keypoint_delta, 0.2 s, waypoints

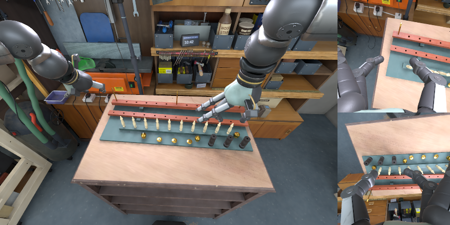R 202 367 306, 0 100 0, -100 0 5, 54, tips 0 -43 145, 23 103 129, 0 29 147, -23 103 129. L -323 395 483, -3 84 55, 100 1 5, 54, tips 0 43 145, 23 -102 130, 0 -28 147, -23 -102 130. Base. Head 3 48. Camera 647, 0 74 67, 100 0 0

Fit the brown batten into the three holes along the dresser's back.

R500500500486500500516500499t500510500i500500500m500495500r500500500 L494503505485496507515496508t500491500i500498499m500506500r500498499 B500500500
